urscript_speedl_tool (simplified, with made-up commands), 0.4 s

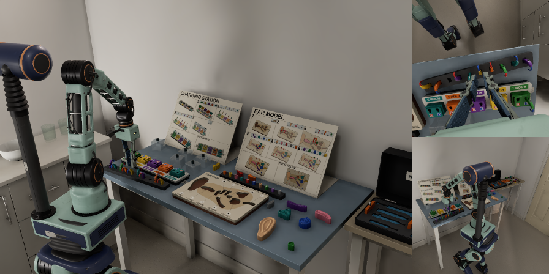R -387 858 1730, 0 100 0, -82 -1 58, 18. Base. Camera 935, -2 40 92, 100 5 0

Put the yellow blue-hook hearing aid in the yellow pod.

speedl(in_tool([-0.002, -0.001, 0.060, 0.00, 0.00, 0.00]), a=5)
rq_move(221)
set_base([0.000, 0.000, 0.000])
